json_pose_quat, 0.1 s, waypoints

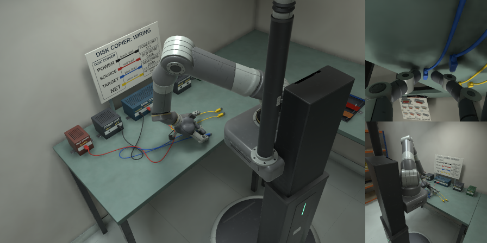R 363 122 24, -16 -66 -74, 96 -28 4, 18, tips 0 -22 176, 30 123 159, 0 19 178, -30 124 157. Base. Camera -544 704 1082, 66 -35 -67, -53 -84 -9
{"arm": {"position": [0.363, 0.122, 0.024], "rotation": [0.233, 0.750, 0.554, -0.277], "gripper": 0.018, "thumb": [0.000, -0.022, 0.176], "index": [0.030, 0.123, 0.159], "middle": [0.000, 0.019, 0.178], "ring": [-0.030, 0.124, 0.157]}, "base": [0.000, 0.000, 0.000]}

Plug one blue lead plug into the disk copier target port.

{"arm": {"position": [0.364, 0.122, 0.022], "rotation": [0.233, 0.750, 0.554, -0.275], "gripper": 0.013, "thumb": [0.000, -0.018, 0.176], "index": [0.030, 0.125, 0.156], "middle": [0.000, 0.016, 0.178], "ring": [-0.030, 0.123, 0.158]}, "base": [0.000, 0.000, -0.001]}
